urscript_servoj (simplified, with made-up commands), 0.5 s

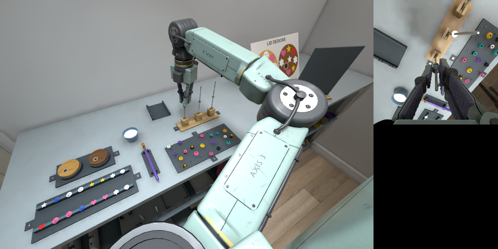R joints 76 108 -82 87 -72 99 75, 694 -271 149, 0 0 -100, -87 -48 0, 14. Torso joints 619. Base. Head -28 45. Camera 228 -38 524, 63 -33 -71, -46 -89 0
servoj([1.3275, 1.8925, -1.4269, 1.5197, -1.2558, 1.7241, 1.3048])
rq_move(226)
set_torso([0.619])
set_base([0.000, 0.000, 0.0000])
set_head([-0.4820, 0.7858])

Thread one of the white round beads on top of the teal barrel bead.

servoj([1.3288, 1.8922, -1.4267, 1.5201, -1.2567, 1.7231, 1.3038])
rq_move(204)
set_base([0.000, 0.000, -0.0001])
